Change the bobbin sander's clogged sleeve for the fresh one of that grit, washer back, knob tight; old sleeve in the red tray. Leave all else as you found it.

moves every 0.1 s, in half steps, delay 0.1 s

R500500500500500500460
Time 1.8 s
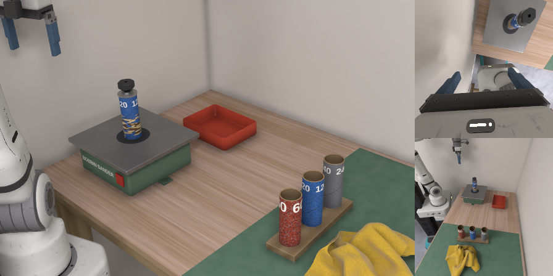C530 R398613546500600501588500453110e400562453

R507502502500506500460
R518504503500512500460
R538506508500528500460
R560512514500546500500
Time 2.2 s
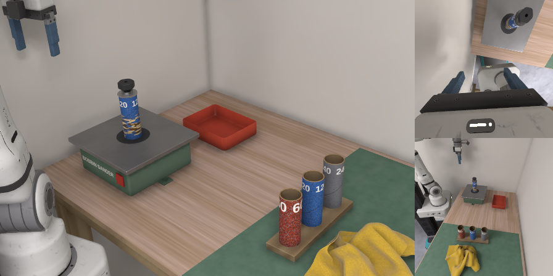C530 R401613546500600501586500448087e399562453

R578516519500560500500
R589518520500566500500
R593518521500568500500
R593520521500570500500
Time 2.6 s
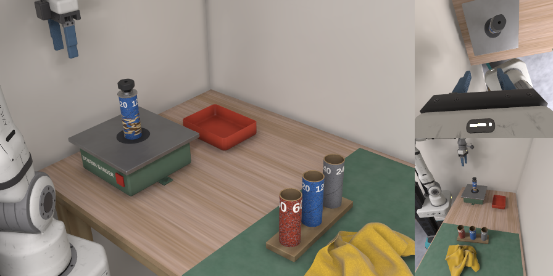C530 R417616550499600501557501418060e397561458

R593520521499570498500
R593520521499570498500
R583526520499570498500
R570536518499568498500
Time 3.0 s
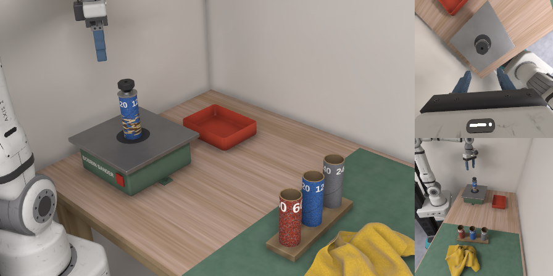C530 R435621554499600500511501401060e398560468

R545536510499556498500
R524532505501538498500
R507520502501520498500
R502510499500508500500
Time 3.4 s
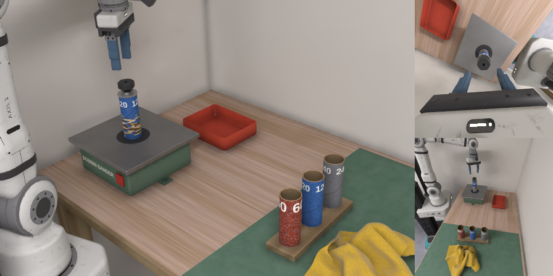C530 R444628557500600501476501403060e401560474

R500502500500502500500
hold
hold
hold
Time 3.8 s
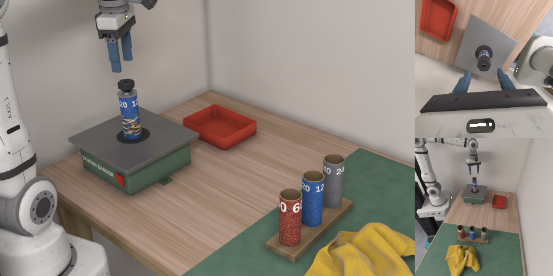C530 R444628557500600501474501403060e401560474

hold
R502510499500500500488
R504520499
R504536499498500501500
R502548499
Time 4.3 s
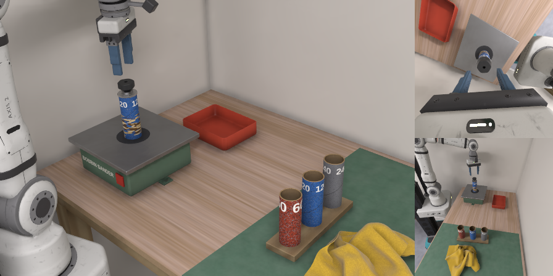C530 R444632556500600500474500403050e401560475

R500552500
R500546500
R500534500
R500522500
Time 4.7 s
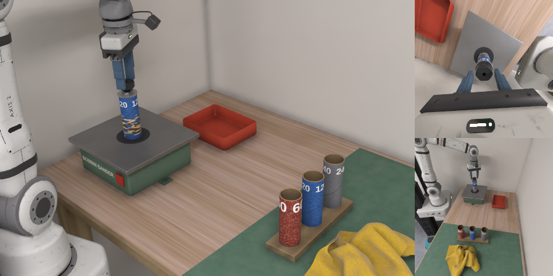C530 R444642557500600500474500403048e402561477

hold
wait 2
R500500500500500500479
hold
hold
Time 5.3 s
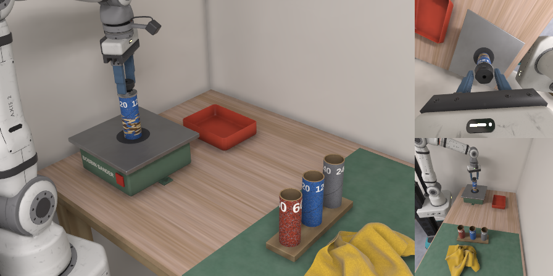C530 R444643557500600500474500403048e402561477

hold
hold
hold
hold
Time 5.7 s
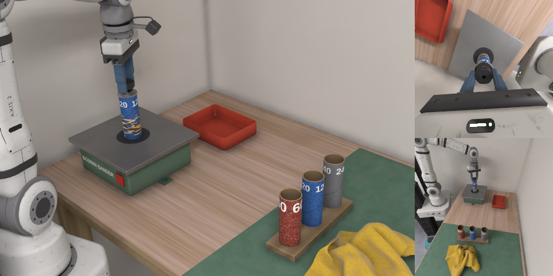C530 R444643556500600500474500403038e402561477

hold
R501500502502468499500
R501500502502434499500
R501500502502408501500
R501500502502396501500
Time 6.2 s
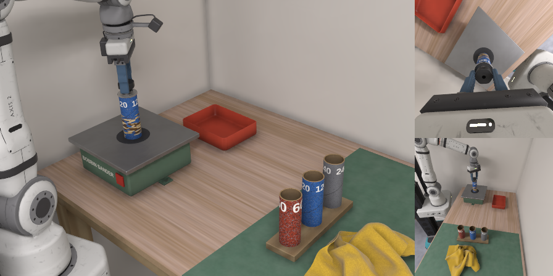C530 R444643556500600500512500401038e402561477

R501500502502388501500
R501500502502388501500
R501500502502388501500
R501498502502386501500
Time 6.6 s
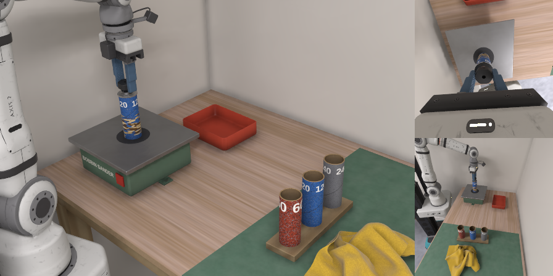C530 R444643556500600500572500430038e402561477

R501498502502386501500
R501498502501388502500
R501498502501388502500
R501498502501386504500
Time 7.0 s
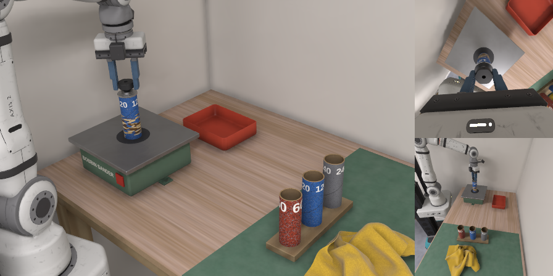C530 R444643556501600500600499502038e402561477

R501498502501386504500
R501498502501388502500
R501498502501388502500
R501498502501388502500
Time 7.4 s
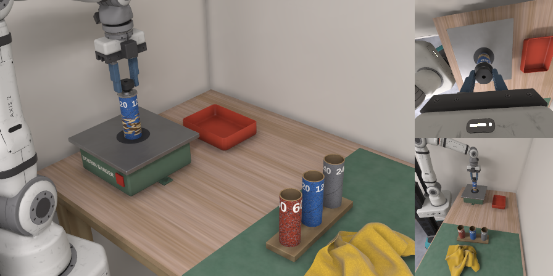C530 R444643556501600500569499573038e402561477

R501498502501386502500
R501498502501386502500
R501498502501388502500
R501498502501388502500
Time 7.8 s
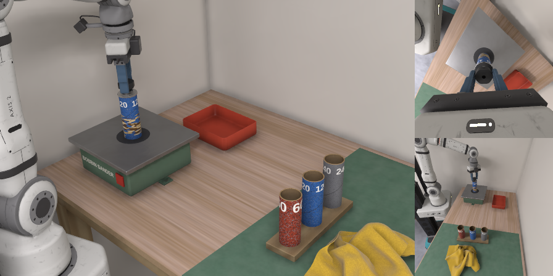C530 R444643556500600501496499600038e402561477

R501498502501392502500
R501498502500404500510
R501498502500434500508
R501498502500468500500
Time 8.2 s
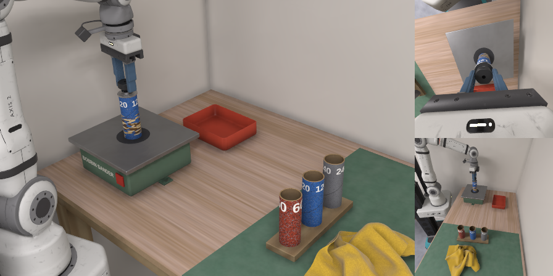C530 R444643556500600500432500574039e402561477

R500500500500518500500
R499500498500558500500
R499500498500588500500
R500500500500604500500
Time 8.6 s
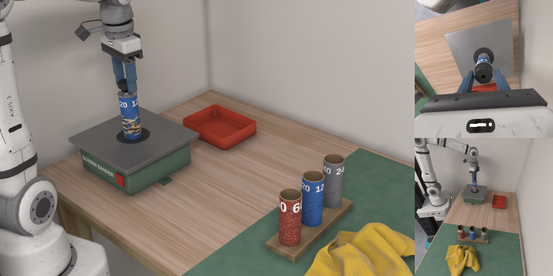C530 R444642556500600500447500585046e402561477

R500500500500612500500
R500500500498612501500
R500500500498612501500
R500500500500612500500
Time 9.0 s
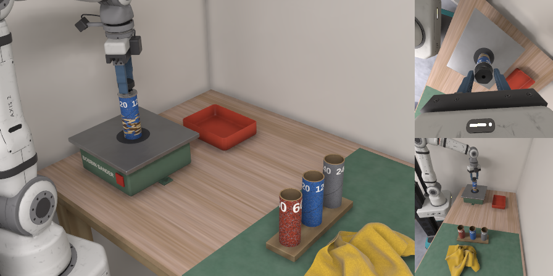C530 R444643557500600500531500595046e402561477

R500500500499612498500
R499498498499612498500
R500500500498612501500
R500500500500610500500
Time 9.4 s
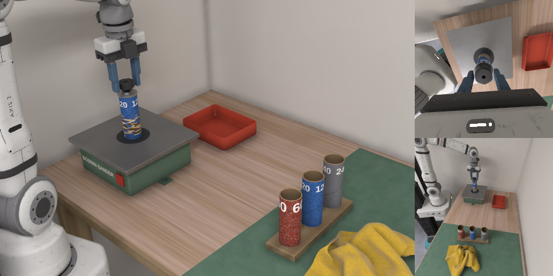C530 R444642556500600500589500545046e402561477

R500500500500610500500
R498500501500612500500
R500500500500612500500
R500500500498612501500
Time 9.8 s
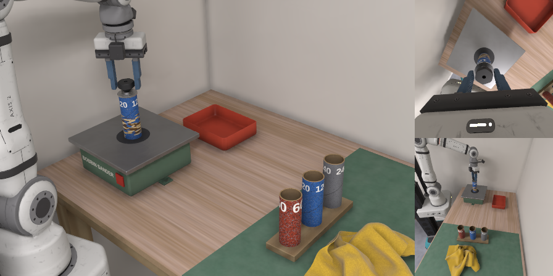C530 R444643556500600501598500478046e402561477

R500498500498612501500
R500498500500612500500
R500500500499612498500
R500500500500612500500
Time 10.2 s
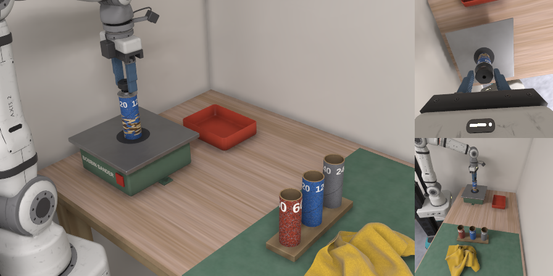C530 R444642557500600500553500415046e402561477

R500500500500612500500
R500500500500612500500
R500500500500612500500
R500500500500610500500
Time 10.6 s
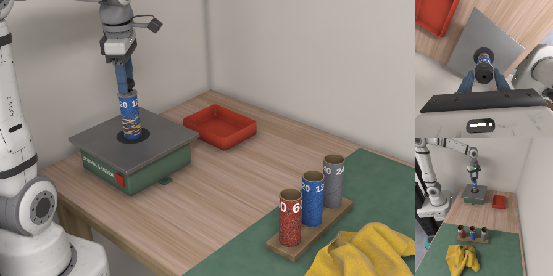C530 R444643556500600500477500403046e402561477

R500500500498610501500
R500500500498612501500
R500500500499612498500
R500500500499612498500
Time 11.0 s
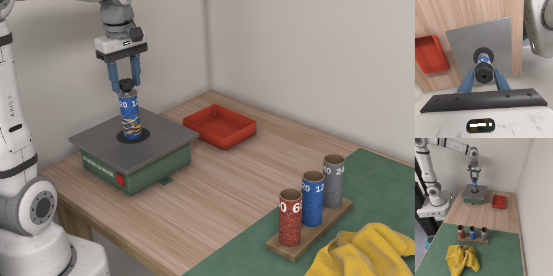C530 R444643557499600500415500447046e402561477

R499498498500606500500
R500498500500596500481
R500500500500566500500
R500500500500534500500
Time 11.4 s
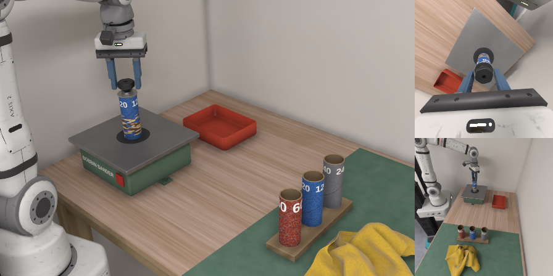C530 R444642556500600500401500515046e402561477

R500500500500512500500
hold
hold
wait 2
R500500500500470500500
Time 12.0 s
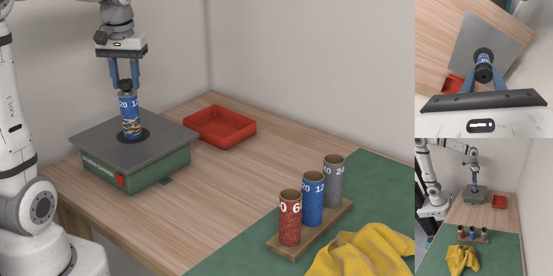C530 R444643557500600500403500524037e402561477

R500500500500436500500
R500500500500408500500
R500500500500396500500
R500500500500390500500
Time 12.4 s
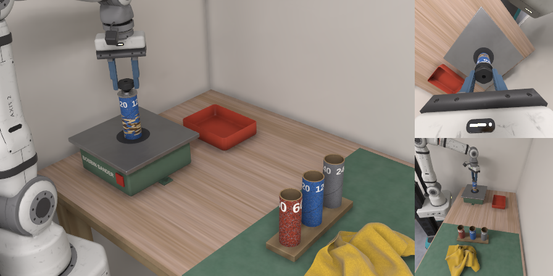C530 R444642556500600500401500487037e402561477

R500500500500388500500
R500500500501388502500
R500500500501388502500
R500500500501388502500
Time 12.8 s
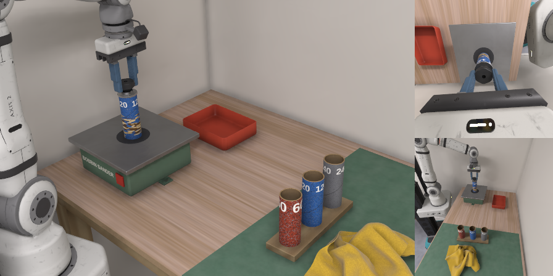C530 R444642556500600500439500421037e402561477

R500500500501388502500
R501500502501388502500
R501500502501388502500
R501500502501388502500
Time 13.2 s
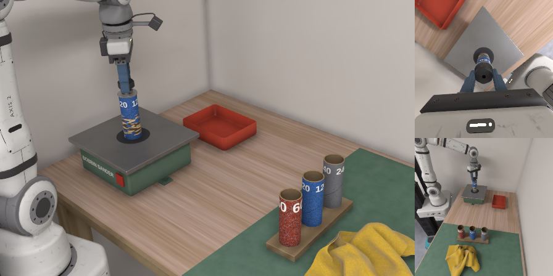C530 R444642556500600500513500401037e402561477

R501500502501388502500
R501500502502388501500
R501500502502388501500
R501500502502388501500
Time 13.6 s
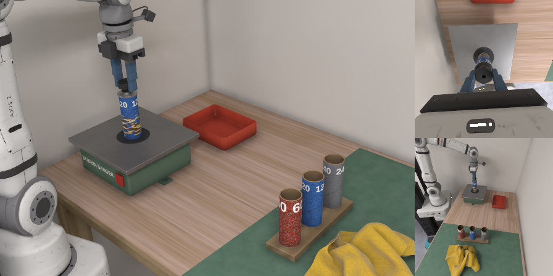C530 R444642556500600500585500447037e402561477

R501500502502388501500
R501500502501388502500
R501502502501388502500
R499502502501388502500
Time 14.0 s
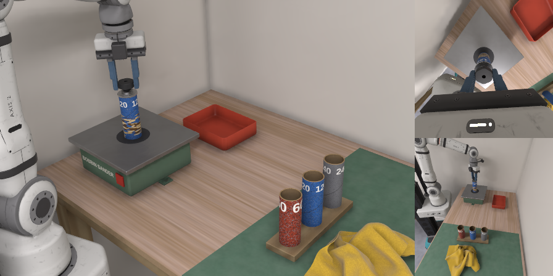C530 R444642556501600500597499523037e402561477

R499502502501388502500
R499502502501388504500
R499502502501388504500
R499502502501388502500
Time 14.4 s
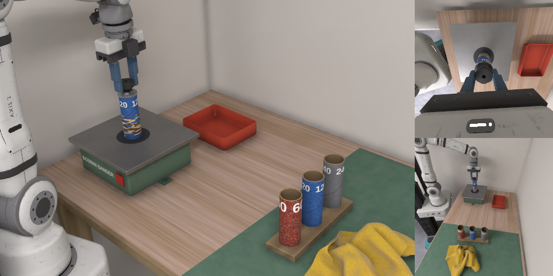C530 R444642556501600500560499580037e402561476

R499502502499388502500
R498502501499388502500
R498502501500390500500
R498502501500394500500
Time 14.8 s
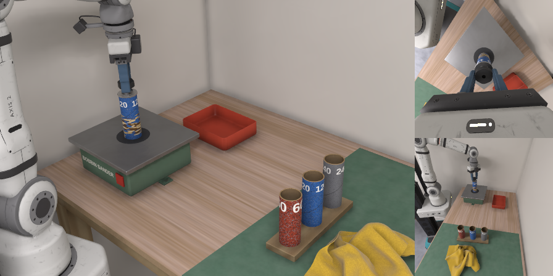C530 R444642556500600500486500599037e402561477

R498502501500404500510
R498502501501434502508
R498502501501470502500
R500500500500518500500
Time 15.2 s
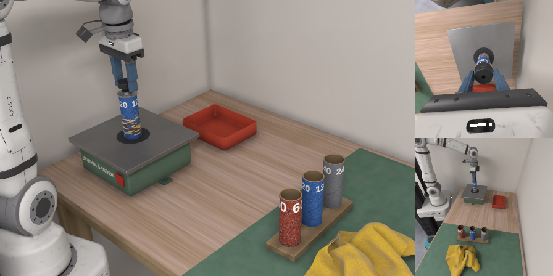C530 R444643557500600500429500571047e402561477

R502498499499558498500
R500498500500588500500
R500500500500604500500
R500500500498612501500
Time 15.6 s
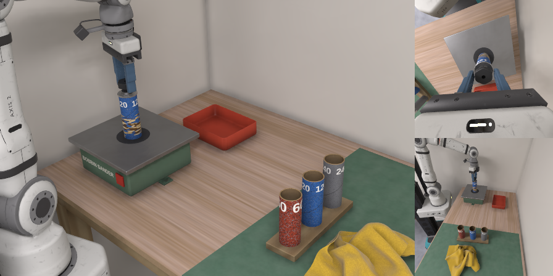C530 R444642557500600501455500589045e402561477

R500500500498612501500
R500500500500612500500
R499500498499612498500
R500500500498612499500
